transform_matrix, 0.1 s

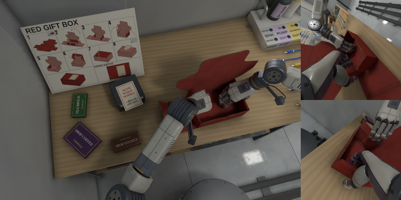R 507 -92 21, 0 -8 -100, -5 100 -8, 65, tips 15 6 125, 21 86 126, 4 87 125, -12 88 122, -27 90 109. L 511 95 87, 40 3 -92, -4 100 2, 34, tips 15 -22 124, 21 -71 125, 5 -71 125, -12 -72 121, -28 -74 109. Base. Camera 251 338 921, 36 -9 -93, -23 -97 0
right matrix: -0.999 -0.052 0.001 0.507 -0.052 0.996 -0.079 -0.092 0.003 -0.079 -0.997 0.021; gripper: 0.065; thumb: 0.015 0.006 0.125; index: 0.021 0.086 0.126; middle: 0.004 0.087 0.125; ring: -0.012 0.088 0.122; little: -0.027 0.090 0.109
left matrix: -0.917 -0.038 0.397 0.511 -0.027 0.999 0.033 0.095 -0.398 0.019 -0.917 0.087; gripper: 0.034; thumb: 0.015 -0.022 0.124; index: 0.021 -0.071 0.125; middle: 0.005 -0.071 0.125; ring: -0.012 -0.072 0.121; little: -0.028 -0.074 0.109
base: 0.000 0.000 0.000

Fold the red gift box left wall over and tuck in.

right matrix: -0.999 -0.045 0.000 0.508 -0.045 0.993 -0.106 -0.092 0.005 -0.105 -0.994 0.009; gripper: 0.072; index: 0.018 0.093 0.125; middle: 0.003 0.093 0.126
left matrix: -0.972 -0.041 0.230 0.508 -0.045 0.999 -0.013 0.119 -0.229 -0.023 -0.973 0.105; thumb: 0.015 -0.021 0.124; ring: -0.012 -0.072 0.122; little: -0.028 -0.073 0.109
